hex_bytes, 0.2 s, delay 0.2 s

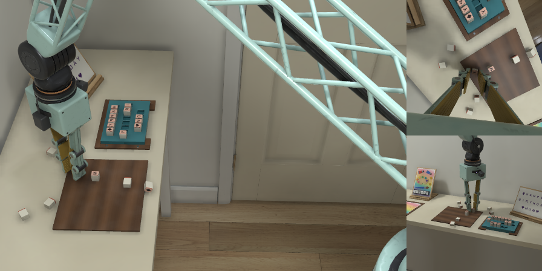R -309 995 906, 0 100 -1, 77 0 -64, 27. Base. Camera 1035, 1 70 71, 100 -1 0

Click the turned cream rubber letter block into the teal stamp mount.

800800800800800800F2C800800800
